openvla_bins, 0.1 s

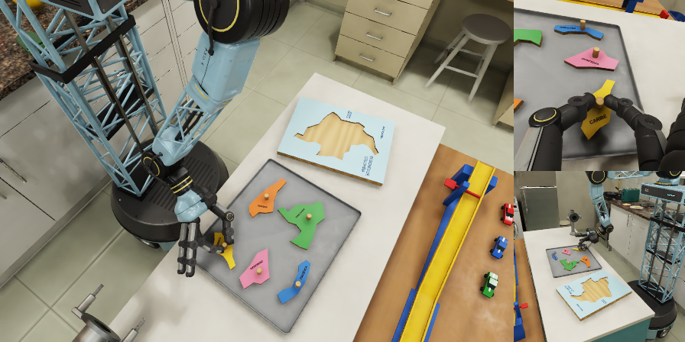R -94 196 894, 53 82 20, -65 55 -52, 11, tips 0 -18 176, 30 124 157, 0 16 178, -30 124 157. Camera 1698, 0 -53 -85

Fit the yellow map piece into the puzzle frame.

128 128 128 128 128 128 0 128 132 126 128 125 130 128 123 126 128 125 130
